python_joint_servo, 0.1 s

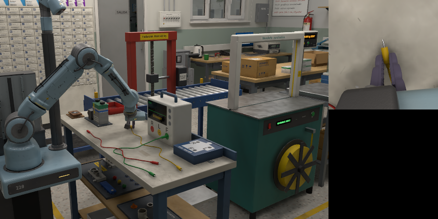R joints -78 41 14 101 20 37 -99, 2 559 23, -40 19 -90, 44 90 -1, 10. Torso joints 506. Base. Camera 1550 -263 587, -80 54 -26, 56 83 0
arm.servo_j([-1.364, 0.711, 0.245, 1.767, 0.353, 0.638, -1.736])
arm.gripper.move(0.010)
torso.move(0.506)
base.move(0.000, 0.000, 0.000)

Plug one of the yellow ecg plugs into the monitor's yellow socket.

arm.servo_j([-1.390, 0.633, 0.212, 1.796, 0.368, 0.640, -1.641])
arm.gripper.move(0.000)
